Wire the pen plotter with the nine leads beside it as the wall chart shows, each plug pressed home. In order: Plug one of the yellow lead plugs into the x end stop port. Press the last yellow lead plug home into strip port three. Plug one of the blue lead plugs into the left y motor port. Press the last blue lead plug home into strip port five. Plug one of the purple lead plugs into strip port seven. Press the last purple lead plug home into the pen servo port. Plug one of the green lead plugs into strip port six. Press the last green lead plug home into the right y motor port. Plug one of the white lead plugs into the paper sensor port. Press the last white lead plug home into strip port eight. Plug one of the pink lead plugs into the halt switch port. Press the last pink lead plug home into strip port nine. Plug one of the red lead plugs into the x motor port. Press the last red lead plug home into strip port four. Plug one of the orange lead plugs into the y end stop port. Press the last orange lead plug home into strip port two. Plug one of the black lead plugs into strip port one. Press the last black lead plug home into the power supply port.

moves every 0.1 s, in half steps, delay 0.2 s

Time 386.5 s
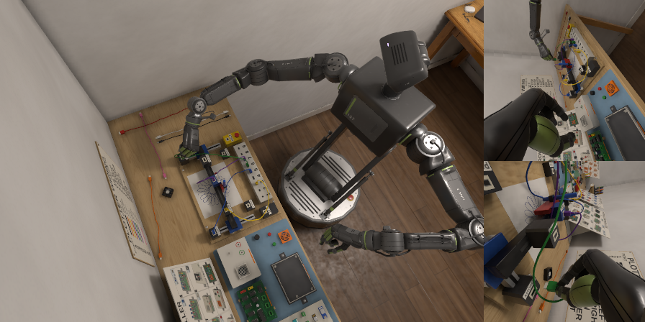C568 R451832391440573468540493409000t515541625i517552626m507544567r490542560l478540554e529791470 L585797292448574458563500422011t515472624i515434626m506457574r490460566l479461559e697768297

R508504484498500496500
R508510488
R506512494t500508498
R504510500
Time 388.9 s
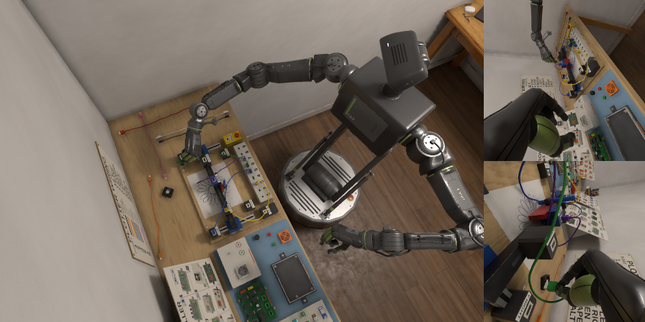C568 R453833385441572464541489409000t515542625i516552626m507545564r490542558l478541553e529793468 L585797292448574458563500422011t515472624i515434626m506457574r490460566l479461559e697768297

hold
hold
R500498506
R498498510500498500500
R496498514500498498500
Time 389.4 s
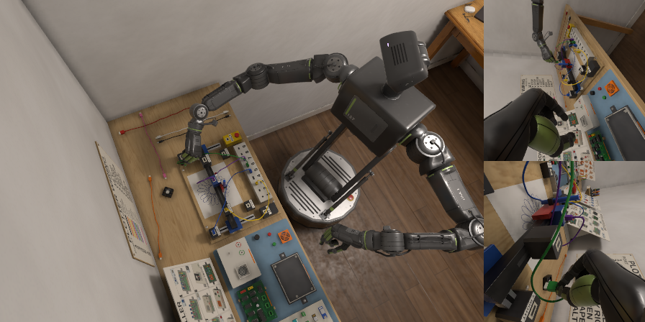C568 R453835386441572464541489409000t515542625i516552626m507545564r490542558l478541553e529794468 L585797292448574458563500422011t515472624i515434626m506457574r490460566l479461559e697768297

R496496516500498498500
R494496518500496498500
R492496520
R494498520
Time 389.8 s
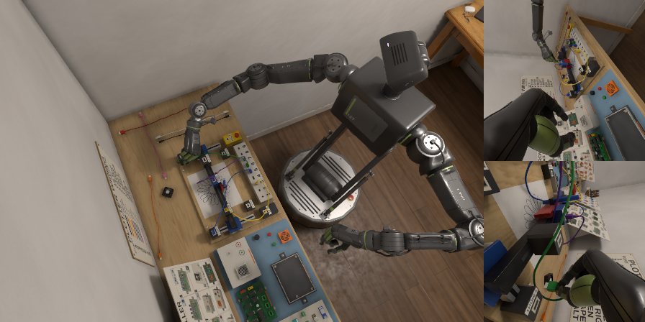C568 R452835388442573464542489410000t515542625i516552626m507545564r490542558l478541553e529794467 L585797292448574458563500422011t515472624i515434626m506457574r490460566l479461559e697768297

R494498522
R494498520
R494498518
R496498514
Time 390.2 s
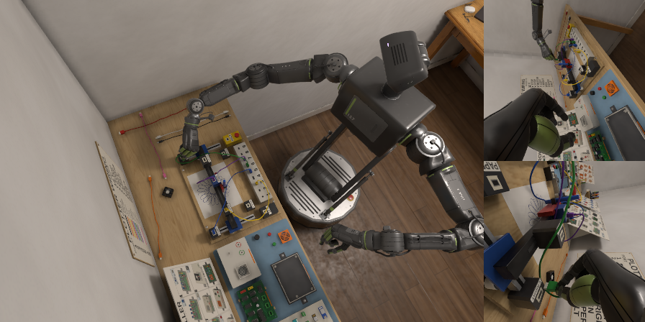C568 R450835392443573463543488411000t515542625i516552626m507545564r490542558l478541553e529793467 L585797292448574458563500422011t515472624i515434626m506457574r490460566l479461559e697768297

R498496512
hold
R500498504
R502498500
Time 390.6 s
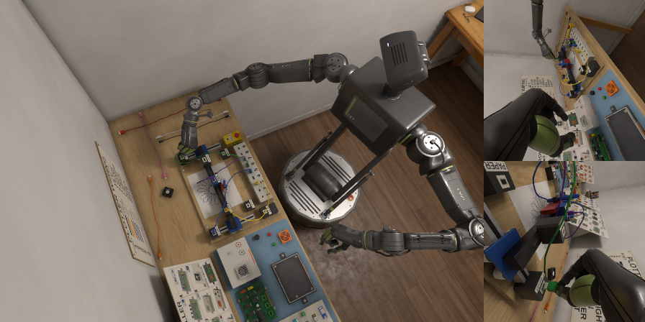C568 R449835395443573463543488411000t515542625i516552626m507545564r490542558l478541553e529793468 L585797292448574458563500422011t515472624i515434626m506457574r490460566l479461559e697768297

hold
hold
R502500502498500502500
R502502502
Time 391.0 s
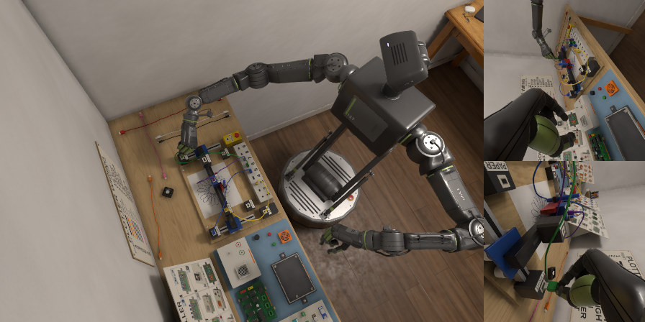C568 R449835395443573463543488411000t515542625i516552626m507545564r490542558l478541553e529793468 L585797292448574458563500422011t515472624i515434626m506457574r490460566l479461559e697768297

R504504500498500502500
R504504500498500500500
R502504502498502500500
R502506502498504498500
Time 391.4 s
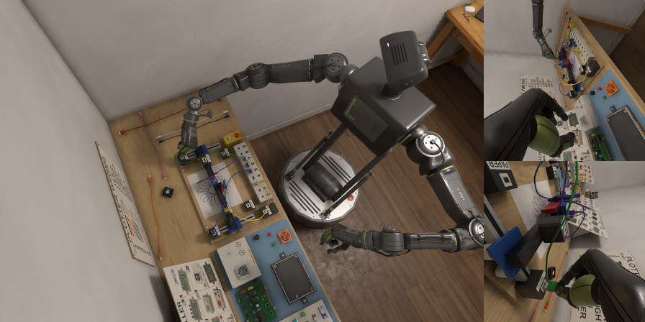C568 R449836395442572462543488411000t515542625i516552626m507545564r490542558l478541553e529794468 L585797292448574458563500422011t515472624i515434626m506457574r490460566l479461559e697768297

hold
hold
hold
R502506502498504494500t501510496i502489496r500500499l500500499
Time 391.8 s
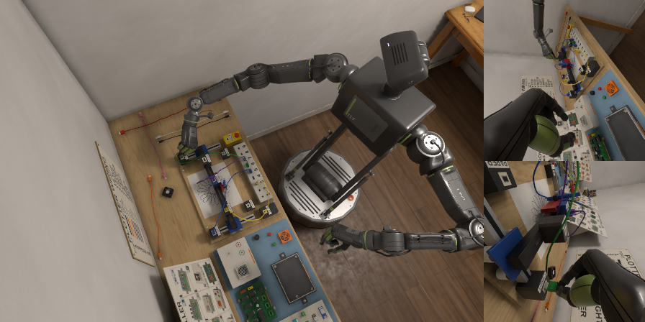C568 R449837395442572462542486410000t515542625i516552626m507545564r490542558l478541553e530795468 L585797292448574458563500422011t515472624i515434626m506457574r490460566l479461559e697768297

R502510502496510486500m500500499
R502514502498512484500t501511496
R502516502500512484500r500501499
R502518504498510488500
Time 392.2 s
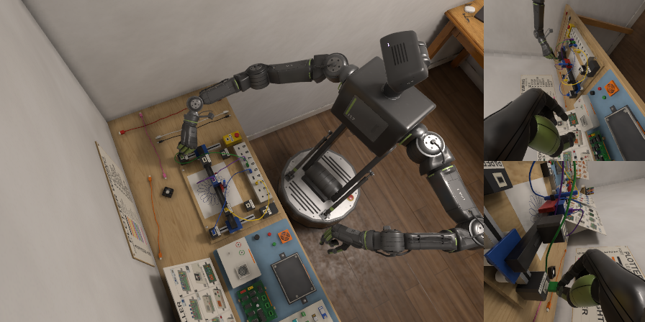C568 R449837395444574462538482409000t514542624i516553626m507545564r490542557l478541552e530795468 L585797292448574458563500422011t515472624i515434626m506457574r490460566l479461559e697768297

R502520504498508492500
hold
R504518502
R504518502502500498500
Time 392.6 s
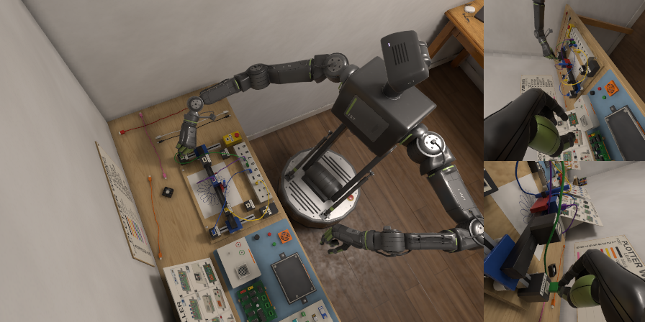C568 R448838396447577464529477407000t512542624i516553626m507545563r490543556l478541552e530795468 L585797292448574458563500422011t515472624i515434626m506457574r490460566l479461559e697768297

hold
hold
R502518506496500496500t505512496i503485494l500500499
R502520506490502492500t505513496i503484494
